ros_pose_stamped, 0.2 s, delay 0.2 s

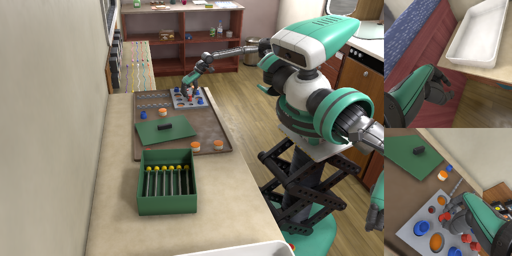R 380 -527 50, 0 0 -100, 100 0 0, 15, tips 15 30 124, 23 60 125, 6 60 125, -10 43 56, -22 42 51. L 308 549 204, 0 0 -100, -78 -63 0, 4, tips 15 -33 124, 16 -61 125, 6 -43 74, -10 -40 66, -21 -39 60. Base. Camera 870 850 779, -29 -79 -54, -94 34 0
right_pose: {position: {x: 0.3796, y: -0.5273, z: 0.0499}, orientation: {x: -0.707, y: -0.707, z: -0.002, w: 0.001}}
right_gripper: {position: 0.0150}
right_thumb: {thumb_x: 0.0151, thumb_y: 0.0300, thumb_z: 0.1239}
right_index: {index_x: 0.0235, index_y: 0.0598, index_z: 0.1253}
right_middle: {middle_x: 0.0062, middle_y: 0.0602, middle_z: 0.1247}
right_ring: {ring_x: -0.0103, ring_y: 0.0427, ring_z: 0.0558}
right_little: {little_x: -0.0220, little_y: 0.0421, little_z: 0.0511}
left_pose: {position: {x: 0.3079, y: 0.5489, z: 0.2043}, orientation: {x: -0.902, y: 0.431, z: -0.002, w: 0.001}}
left_gripper: {position: 0.0044}
left_thumb: {thumb_x: 0.0150, thumb_y: -0.0326, thumb_z: 0.1243}
left_index: {index_x: 0.0159, index_y: -0.0607, index_z: 0.1253}
left_middle: {middle_x: 0.0061, middle_y: -0.0434, middle_z: 0.0741}
left_ring: {ring_x: -0.0100, ring_y: -0.0403, ring_z: 0.0665}
left_little: {little_x: -0.0211, little_y: -0.0394, little_z: 0.0595}
base: {forward: 0.0000, left: 0.0000, turn_left: 0.000}

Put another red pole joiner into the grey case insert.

right_pose: {position: {x: 0.3797, y: -0.5276, z: 0.0390}, orientation: {x: -0.707, y: -0.707, z: -0.002, w: 0.001}}
right_gripper: {position: 0.0177}
right_thumb: {thumb_x: 0.0151, thumb_y: 0.0290, thumb_z: 0.1239}
right_index: {index_x: 0.0235, index_y: 0.0617, index_z: 0.1255}
right_middle: {middle_x: 0.0063, middle_y: 0.0621, middle_z: 0.1252}
right_ring: {ring_x: -0.0105, ring_y: 0.0430, ring_z: 0.0556}
right_little: {little_x: -0.0217, little_y: 0.0421, little_z: 0.0512}
left_pose: {position: {x: 0.3080, y: 0.5489, z: 0.2043}, orientation: {x: -0.902, y: 0.431, z: -0.002, w: 0.001}}
left_gripper: {position: 0.0041}
left_thumb: {thumb_x: 0.0155, thumb_y: -0.0333, thumb_z: 0.1243}
left_index: {index_x: 0.0158, index_y: -0.0606, index_z: 0.1252}
left_middle: {middle_x: 0.0061, middle_y: -0.0435, middle_z: 0.0742}
left_ring: {ring_x: -0.0101, ring_y: -0.0403, ring_z: 0.0664}
left_little: {little_x: -0.0207, little_y: -0.0394, little_z: 0.0597}
base: {forward: 0.0001, left: -0.0003, turn_left: 0.000}
